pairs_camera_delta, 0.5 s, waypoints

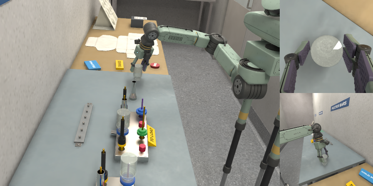R -11 -138 1621, -27 67 69, 83 -21 52, 61. Base. Camera 715, 7 -88 -47

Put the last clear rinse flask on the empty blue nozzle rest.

position x=+0 y=+8 z=+4 | base forward=+0 left=+0 turn_left=+0.0
